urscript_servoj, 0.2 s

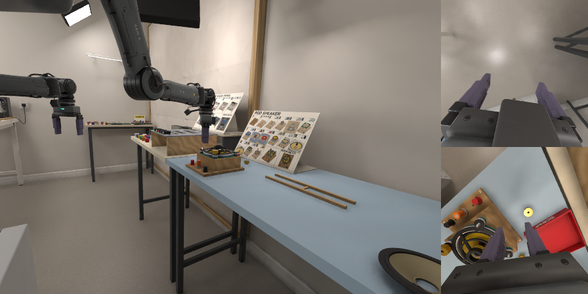R joints 12 6 26 81 2 -94 50, 457 -464 911, 0 0 -100, 98 18 0, 42. L joints 0 1 -11 99 3 -99 8, 428 179 926, 0 0 -100, 0 -100 0, 94. Torso joints 606. Camera -510 -545 1055, 98 0 -18, 1 -100 4
servoj([0.2063, 0.1095, 0.4566, 1.4056, 0.0406, -1.6430, 0.8795]) # right
rq_move(141) # right
servoj([0.0037, 0.0088, -0.1898, 1.7211, 0.0590, -1.7230, 0.1315]) # left
rq_move(0) # left
set_torso([0.606])

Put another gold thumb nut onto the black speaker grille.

servoj([0.2471, 0.1227, 0.4559, 1.2897, -0.1164, -1.5617, 0.6675]) # right
